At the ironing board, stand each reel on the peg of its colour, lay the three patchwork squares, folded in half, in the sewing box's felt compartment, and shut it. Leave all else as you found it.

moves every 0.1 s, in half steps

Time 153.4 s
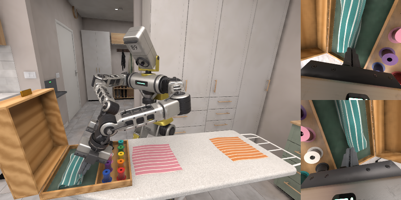C515 R431598389457586472415451480002e421529464 L439598355451587496585548520002e531537385

R508516502502500499500 L510514501499500498500
R508514502501500497500 L510516501501500497500
R508514502 L508514502
R508512502 L508512502
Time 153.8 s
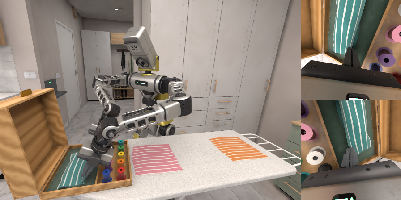C515 R433602389459587472414453480002e421531464 L441602355452588496586547520002e532539385

R508508502 L508508502499500498500
R507504503 L507504500
R505502504 L506502501
R504502502
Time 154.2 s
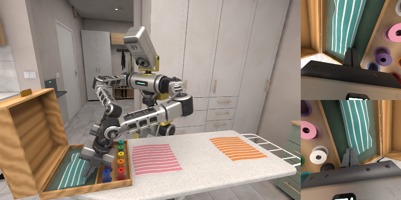C515 R435603390459587472414453480002e422532463 L442602355453588496586547520002e533539385

hold
hold
R500500500502500499514 L503504501502500499514
L503506501
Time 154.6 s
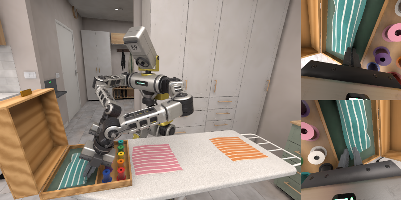C515 R434602390458587473414452480015e422531463 L443602355453588496586547520015e534539385

R510508501502500496500 L503506501
R507506500 L504508500
R512502500 L508504502
R515500502 L513502501
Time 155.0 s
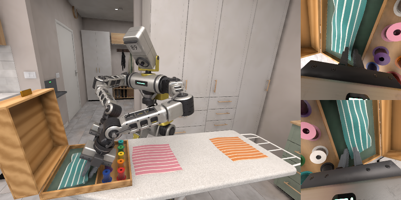C515 R435602390459587473414453480016e422532463 L443602356452588496586547520015e534539385

R518496503 L514498503
R514492503 L514494503
R510488501 L511490502
R510488501 L509486504
